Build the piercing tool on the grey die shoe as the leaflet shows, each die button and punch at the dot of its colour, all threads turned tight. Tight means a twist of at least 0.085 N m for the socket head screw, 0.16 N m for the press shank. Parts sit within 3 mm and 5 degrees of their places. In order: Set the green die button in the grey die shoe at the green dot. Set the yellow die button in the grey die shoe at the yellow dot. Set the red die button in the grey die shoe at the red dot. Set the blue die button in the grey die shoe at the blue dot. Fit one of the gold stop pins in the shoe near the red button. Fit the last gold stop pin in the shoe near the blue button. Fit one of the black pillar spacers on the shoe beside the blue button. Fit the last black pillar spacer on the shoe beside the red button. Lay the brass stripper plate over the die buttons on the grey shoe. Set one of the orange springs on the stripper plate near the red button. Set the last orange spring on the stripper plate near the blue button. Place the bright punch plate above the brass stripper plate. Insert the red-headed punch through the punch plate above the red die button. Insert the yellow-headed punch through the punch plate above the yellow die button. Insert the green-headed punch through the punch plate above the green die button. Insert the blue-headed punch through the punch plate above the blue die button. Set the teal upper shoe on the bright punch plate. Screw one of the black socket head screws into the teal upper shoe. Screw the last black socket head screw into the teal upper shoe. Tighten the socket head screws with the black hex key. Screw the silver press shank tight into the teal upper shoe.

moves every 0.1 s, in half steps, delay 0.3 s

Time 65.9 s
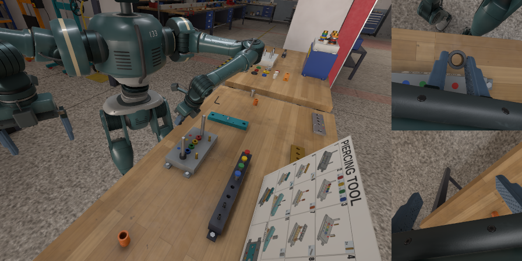C537 R405588341500600500584500554110e336527367 L487614414460589524551500586025e560549455

L580474497500440500500
L576484498501444497500
L555498497502456499500e497498561
L533508498500468500500e496498539
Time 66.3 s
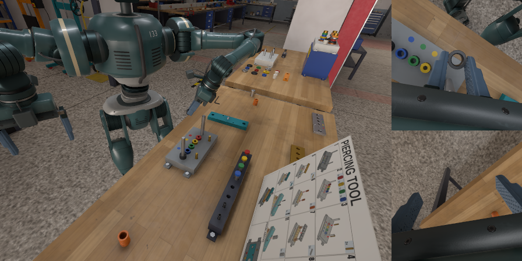C537 R405588341500600500584500554110e336527367 L500601413453588502505500600025e564545477

L512508498500484500500
hold
L500502500
hold
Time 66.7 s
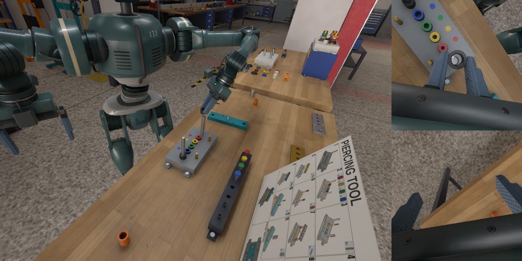C537 R405588341500600500584500554110e336527367 L513600412455588487471500596025e563545491

hold
L499504498
L499508498499500498500
L499512498
L500512500
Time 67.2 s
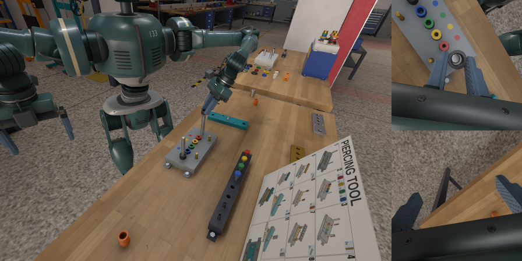C537 R405588341500600500584500554110e336527367 L513601412455588486469500595025e563545491

L500512500
L500512500
L500512500
hold
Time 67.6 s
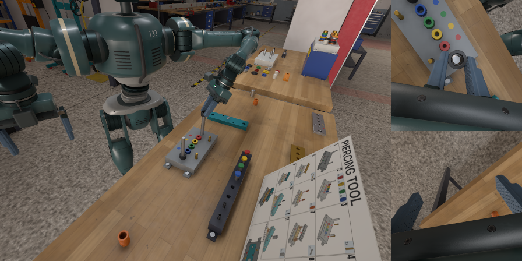C537 R405588341500600500584500554110e336527367 L513603412456589486469500595025e563546491

hold
hold
L500518500
L500536500
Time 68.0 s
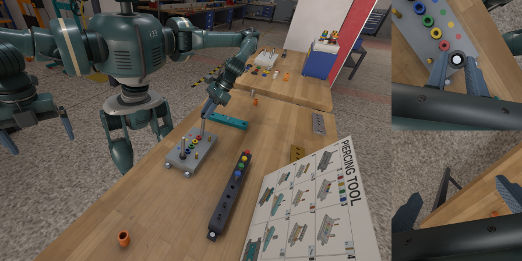C537 R405588341500600500584500554110e336527367 L513605412456589486469500595025e563546490

L500546500
L500548500498500501500
L500550500
L500550500
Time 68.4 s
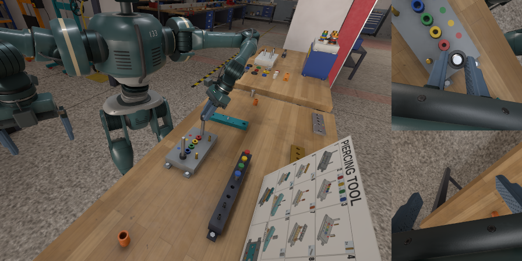C537 R405588341500600500584500554110e336527367 L513609412456589486469500595025e563547490

L500550500
L500546500
L500536500501500502500
L500522500e501504493
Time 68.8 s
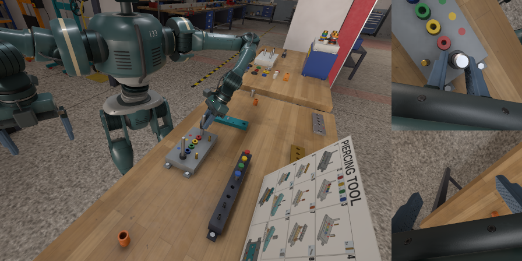C537 R405588341500600500584500554110e336527367 L513620412455588485469501595025e563551488

L500510500e501496493
hold
hold
hold
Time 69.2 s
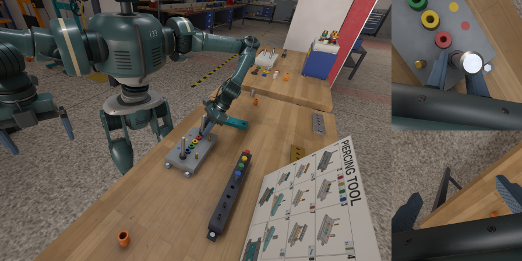C537 R405588341500600500584500554110e336527367 L513628412455588485469500595025e563554486

L500500500
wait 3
L500500500500500500510
hold
hold
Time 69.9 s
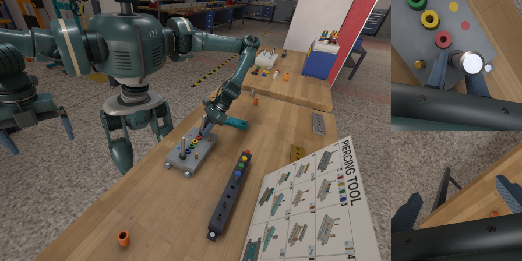C537 R405588341500600500584500554110e336527367 L513628412455588485469500595025e564553486

hold
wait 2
L500478500
L500454500
L500430500
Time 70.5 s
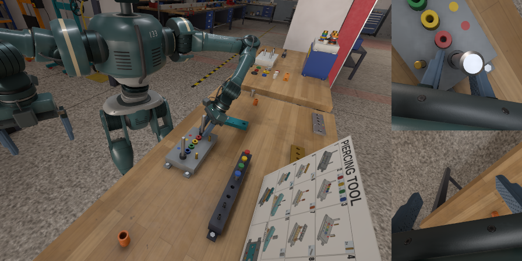C537 R405588341500600500584500554110e336527367 L513628412455588485469500595035e563553486

L502414499499498498500
L503414501501486497500
L509426504503472496500
L525452512503454496500
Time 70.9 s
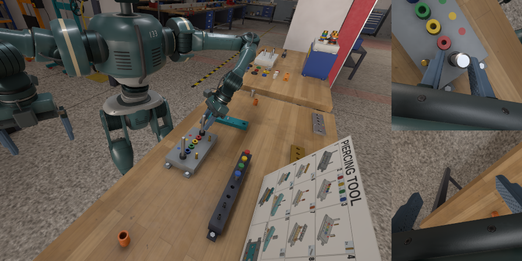C537 R405588341500600500584500554110e336527367 L513616412455588485469500595035e563550489

L538476520504438495538
L549492528504430495500
L557500535506428494500
L558502537506428494500
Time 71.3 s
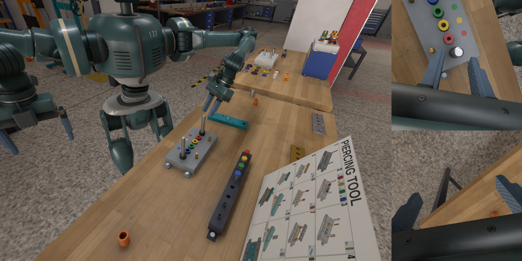C537 R405588341500600500584500554110e336527367 L517603414463590475445500584036e562547497

L559500538507428496500
L558502539508430498500
L557502542508430498500
L558502544509428500500
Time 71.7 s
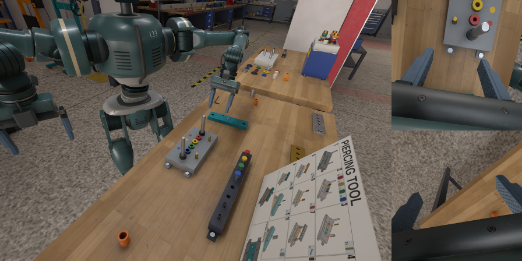C537 R405588341500600500584500554110e336527367 L529602421483592464410501543071e556549513

L557502542509428500500e478510530
L557500542509430500500e483512523
L556500545508430502500e484510520
L556502545508428502500e489504517
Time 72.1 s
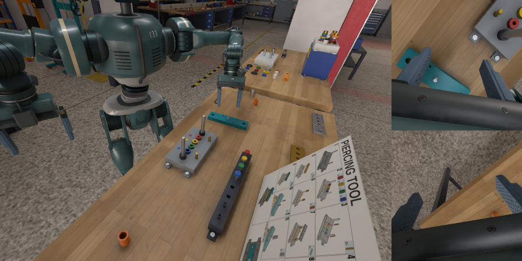C537 R405588341500600500584500554110e336527367 L542603431503594466400500491073e551551523

L554502546506428503500e490504510
L554502546507430505500e493504508
L552500545506430506500e494506506
L552500547506428506500e496504505
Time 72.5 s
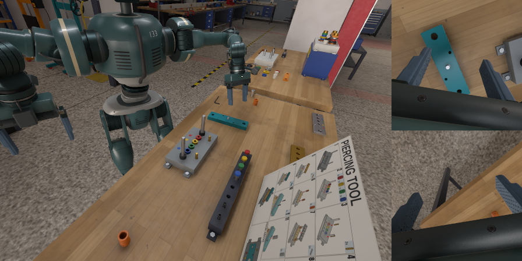C537 R405588341500600500584500554110e336527367 L554603440517596477419500442073e547553528

L552500545504430507500
L551502543503430505500
L549502544503430505500
L549502544502430508500
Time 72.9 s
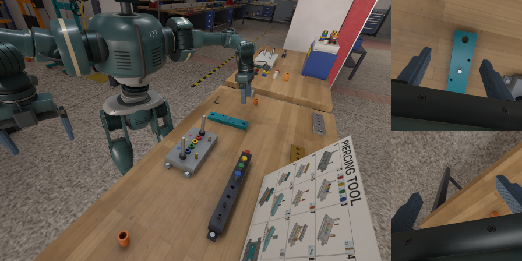C537 R405588341500600500584500554110e336527367 L566603450520598491460500408073e546554530

L549500544499430507500
L549502544499428507500
L548502542497428506500
L546502539497430506500e501506497
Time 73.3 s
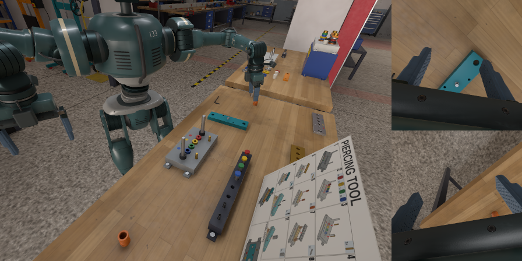C537 R405588341500600500584500554110e336527367 L576603459516599502511500401073e545554530

L547502541497430506500
L546502539496432505500
L546504539495430503500
L545504537495430503500
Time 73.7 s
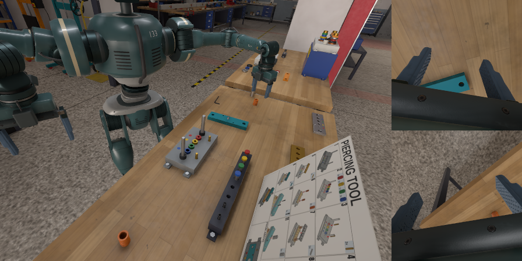C537 R405588341500600500584500554110e336527367 L587604468508599506561500421073e545554531

L547506536495430503500
L545508533494432501500
L539508531493434499500
L530508522495448498500e501506497
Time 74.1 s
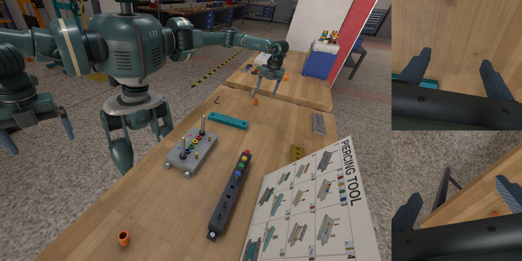C537 R405588341500600500584500554110e336527367 L597604477501600505593501463073e545554530

L519510515497464499500
L510506506497482499500
hold
L500500500500500500500
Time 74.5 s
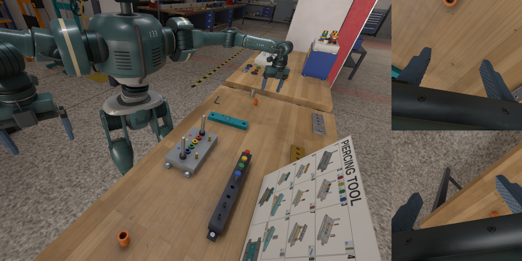C537 R405588341500600500584500554110e336527367 L605606482500600500600500505073e546554530

hold
B500500499
B499499490
B497498473
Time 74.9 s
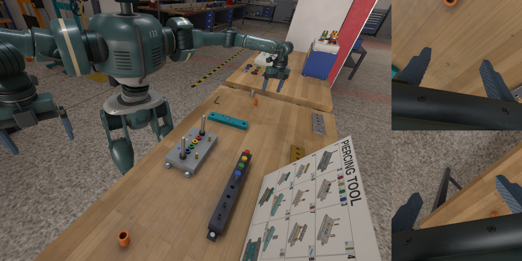C537 R405588341500600500584500554110e336527367 L606607483500600499599500511073e546554529

B495496456
L497498499 B494495444
B494495441
B495496444
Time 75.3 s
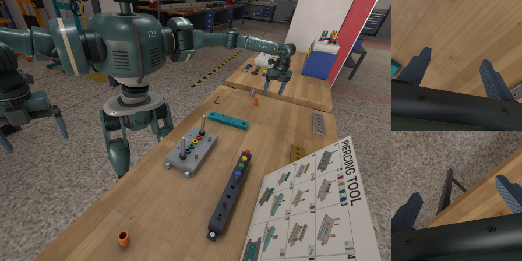C537 R398588343500600500587500550110e332527371 L606607474499600500600501505073e548554526

B496497454
B497498469
B499499486
B500500487
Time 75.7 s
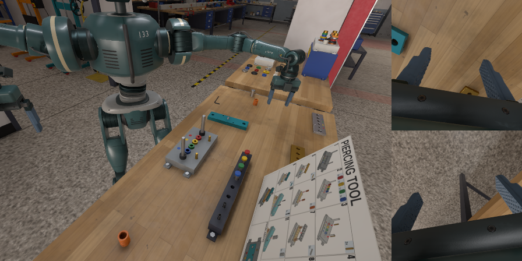C537 R376588351500600500594500534110e315528390 L602607445499600500599500488073e554554506

B501501474
B501502456
B502503443
B502503439
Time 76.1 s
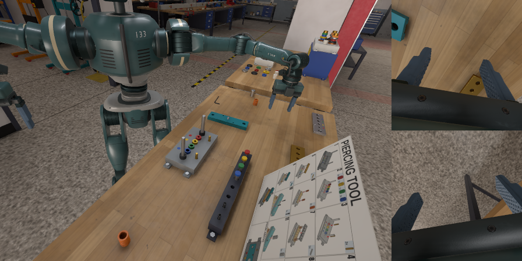C537 R369588355500600500596500528110e310527398 L601607435499600500598501482073e556554498

B502502443
B501501455
B501501472
B500501489
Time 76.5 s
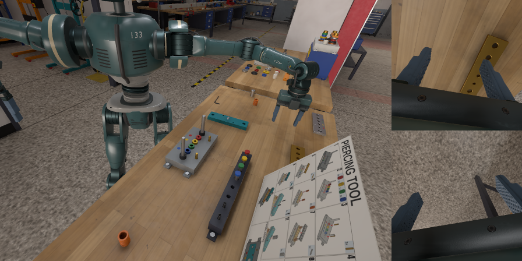C537 R353588366500600500599500512110e303527417 L595607406499600500594501466073e562554477

hold
hold
hold
hold
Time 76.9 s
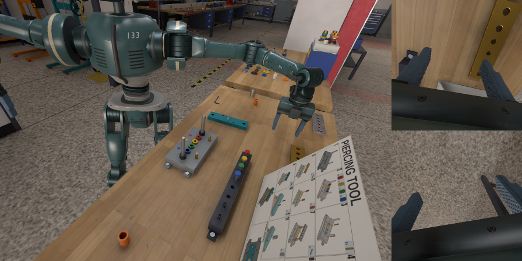C537 R347588371500600500600500505110e300527429 L591607394499600500591501459073e563554464

hold
hold
L514514492
L532532483
L549552473
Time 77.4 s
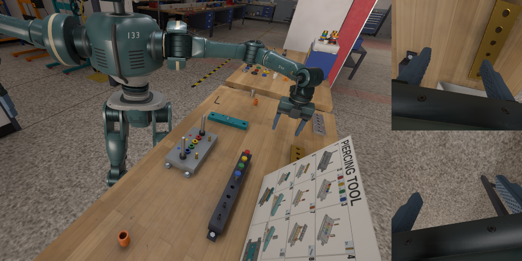C537 R347588371500600500600500505110e300527428 L591607394499600500591501459073e563554464

L560564468
L563568466
L562568467
L546558475
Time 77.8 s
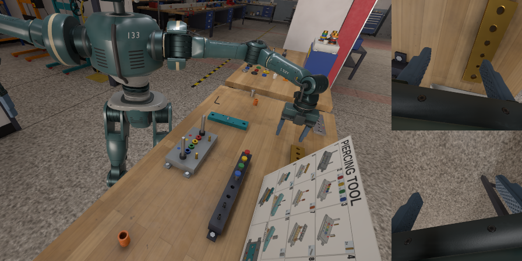C537 R347588371500600500600500505110e300527428 L598613391499600500591501459073e564552458

L528546485
L512526493
hold
L500500500499500498500
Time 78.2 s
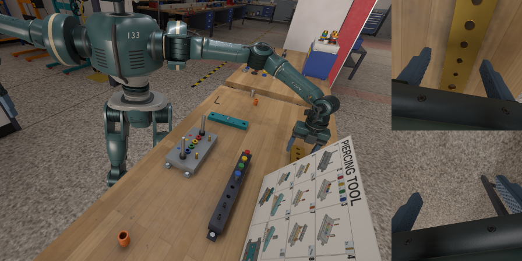C537 R347588371500600500600500505110e300527428 L610627384499600500591501460073e563551439

hold
hold
L499510498
L496522497
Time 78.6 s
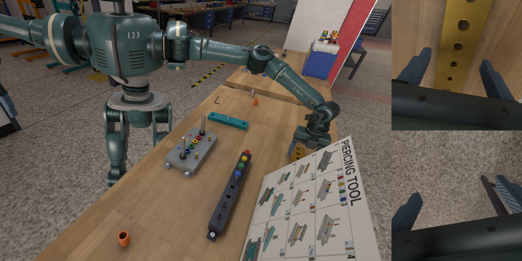C537 R347588371500600500600500505110e300527428 L611631383500600500591500459073e563552436

L496528497
L499526498502500499500
L500516500
hold
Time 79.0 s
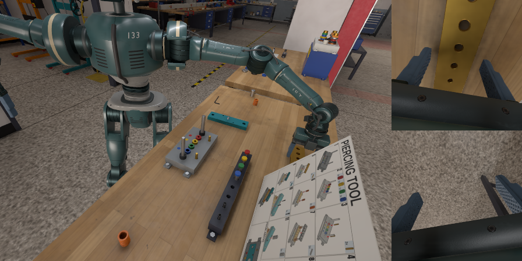C537 R347588371500600500600500505110e300527428 L611633383500600500591500460073e562553435

hold
L500500500500500500471
L500500500
hold
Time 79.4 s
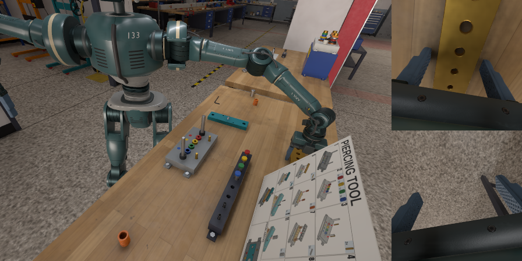C537 R347588371500600500600500505110e300527428 L611637382500600500591500460073e562554433

hold
hold
hold
hold
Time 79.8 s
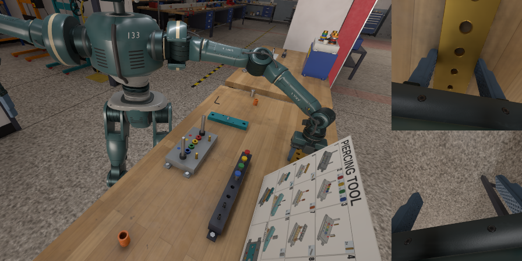C537 R347588371500600500600500505110e300527428 L611637382500600500591500460056e562554433

hold
L498480501500502500500
L495462503501508502500
L474446512499526503500
L450436525498544501500
L430436538498552501500
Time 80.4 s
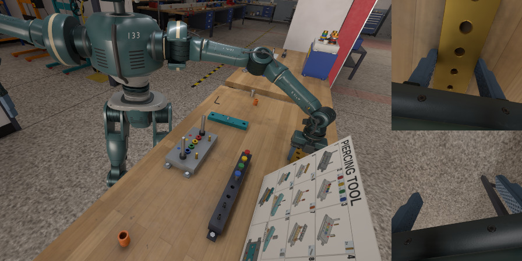C537 R347588371500600500600500505110e300527428 L611635383500600501591500458056e562554434

L417442540498556501500
L410450535498560501500
L405454526500562500500e488522570
L399456516501564502500
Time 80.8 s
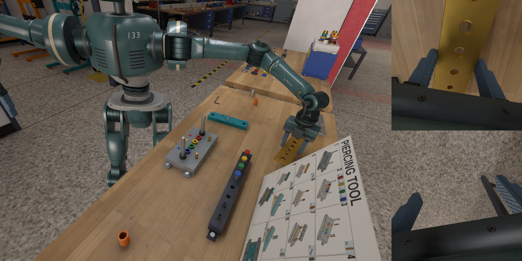C537 R347588371500600500600500505110e300527428 L599623389500600501572501431056e564551451

L394460502499564503500
L393464492501566502500
L393466483501566502500
L394470476501564502500
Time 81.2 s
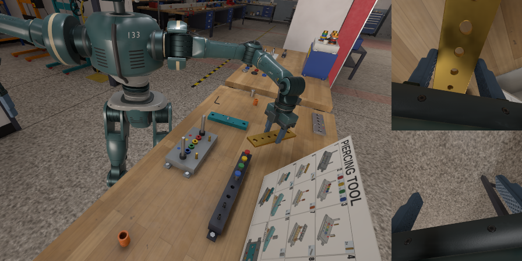C537 R347588371500600500600500505110e300527428 L579614394501600500533500406056e562555467

L394472471501564502500
L393474467501564502500
L397476465499560503500
L398478462498560501500
